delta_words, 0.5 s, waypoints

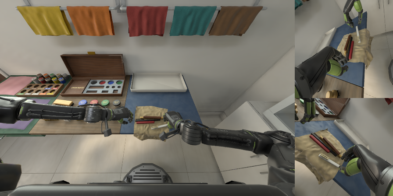R 116 535 271, -5 98 17, -24 -18 95, 22, tips 15 28 124, 21 66 125, 4 66 125, -13 66 121, -28 68 109. L -117 542 284, 11 99 7, -82 13 -55, 7, tips 15 -36 124, 21 -58 125, 4 -58 125, -12 -58 121, -28 -60 110. Base. Head 0 49. Camera 1405, 0 75 66, 100 0 0

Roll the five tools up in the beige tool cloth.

R left 17 down 14 away 19 tipnear 8 cw 5 tipright 2t500499500i500501500m500500500r500500500l501501501 L right 6 down 20 away 31 tipnear 3 cw 4 tipleft 5 close 1t500500500i500501500m500500500r500501500l500501500
